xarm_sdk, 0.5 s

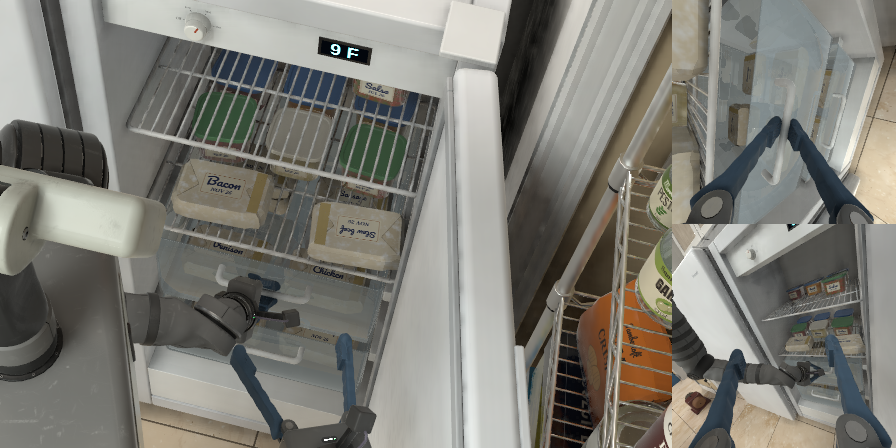R 294 132 523, -7 99 -9, 98 5 -19, 124. L 333 449 146, 45 58 -68, -29 -62 -73, 9. Camera 128 -422 1596, 20 56 -81, 97 -22 9
right.set_servo_cartesian([294.0, 132.1, 522.6, -114.6, -77.8, 28.2])
right.set_gripper_position(850)
left.set_servo_cartesian([333.2, 448.6, 146.3, -132.9, -6.3, -32.2])
left.set_gripper_position(64)

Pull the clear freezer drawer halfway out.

right.set_servo_cartesian([294.0, 132.1, 522.4, -114.6, -77.7, 28.2])
left.set_servo_cartesian([308.8, 395.9, 146.3, -133.0, -6.3, -32.2])
left.set_gripper_position(1)
